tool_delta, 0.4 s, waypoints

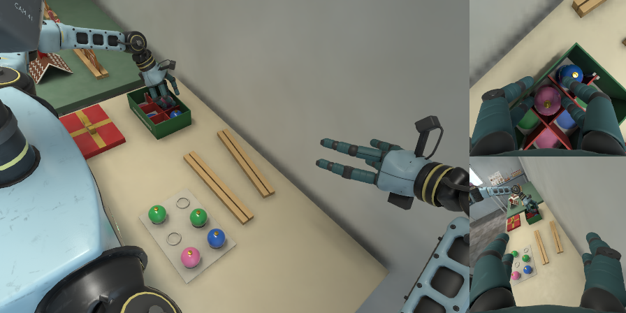R 244 388 362, -45 46 77, 89 30 34, 112, tips 19 -66 131, 19 66 131, -19 66 131, -19 -66 131. L -180 674 851, 45 89 -5, -11 0 -99, 41, tips 19 29 131, 19 -28 131, -19 -29 131, -19 29 131. Base. Camera 743, 6 75 66, 100 -7 0

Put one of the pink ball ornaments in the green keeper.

R500500500 L500500500500500500514t500507499i500493500m500500498r500501498 B500500500
